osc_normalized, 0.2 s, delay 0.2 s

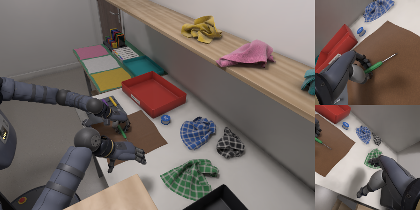R 520 -301 952, 0 0 -100, 100 8 0, 96, tips 15 -12 123, 21 106 124, 4 106 125, -13 107 122, -28 104 102. L 582 0 816, 0 0 -100, -100 -9 0, 17, tips 15 -32 124, 24 -64 125, 6 -64 125, -10 -41 61, -21 -40 55. Base. Camera 429 -760 1588, 33 71 -62, 91 -42 1

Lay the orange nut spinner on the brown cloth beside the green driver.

[0.000, 0.000, 0.000, 0.000, 0.000, 0.000, -1.00, 0.000, 0.000, 0.000, 0.000, 0.000, 0.000, 0.000, 0.000, 0.000, 0.000, 0.000, 0.000, 0.000, 0.000, 0.000, 0.000, 0.000, 0.005, 0.000, 0.000, 0.000, 0.31, 0.000, -0.007, 0.001, 0.000, 0.000, 0.000, 0.000, 0.000, 0.000, 0.001, 0.000, 0.007, -0.004, 0.000, 0.017, 0.000, 0.000, 0.000]
